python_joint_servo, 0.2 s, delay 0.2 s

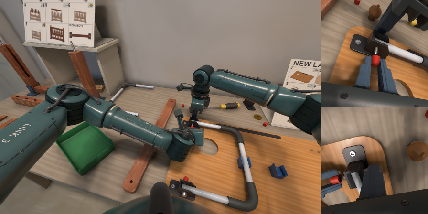R joints 82 31 -84 81 83 -90 -23, 532 -156 42, 0 0 -100, 95 -30 0, 0. L joints 85 3 -111 105 19 -68 -61, 457 -133 36, 73 -40 -56, -29 -92 27, 14. Torso joints 255. Base. Head 0 40. Camera 114 0 452, 77 0 -64, 0 -100 0
right.servo_j([1.424, 0.542, -1.472, 1.419, 1.442, -1.576, -0.397])
right.gripper.move(0.000)
left.servo_j([1.484, 0.055, -1.946, 1.836, 0.324, -1.188, -1.073])
left.gripper.move(0.014)
torso.move(0.255)
base.move(0.000, 0.000, 0.000)
head.move(0.000, 0.699)

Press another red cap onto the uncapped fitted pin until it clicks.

right.servo_j([1.424, 0.542, -1.472, 1.420, 1.443, -1.576, -0.396])
left.servo_j([1.488, 0.052, -1.942, 1.804, 0.346, -1.161, -1.093])
left.gripper.move(0.000)
